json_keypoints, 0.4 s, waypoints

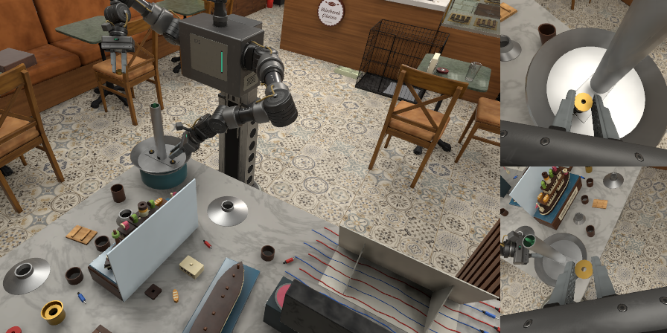R 524 -113 442, 47 39 -79, 64 -77 0, 24. L 514 125 146, 41 -59 -69, -82 -58 1, 24. Base. Camera 1285 993 1036, -65 -41 -64, -57 82 5
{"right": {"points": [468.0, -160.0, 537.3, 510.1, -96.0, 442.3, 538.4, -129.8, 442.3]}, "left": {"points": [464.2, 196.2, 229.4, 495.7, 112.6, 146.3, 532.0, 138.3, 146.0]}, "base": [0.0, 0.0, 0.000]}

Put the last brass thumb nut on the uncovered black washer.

{"right": {"points": [466.7, -160.0, 536.8, 512.9, -99.4, 442.4, 535.3, -126.6, 442.5]}, "left": {"points": [463.8, 195.8, 216.5, 499.0, 114.9, 133.3, 527.8, 135.4, 133.1]}, "base": [0.0, 0.0, -0.001]}
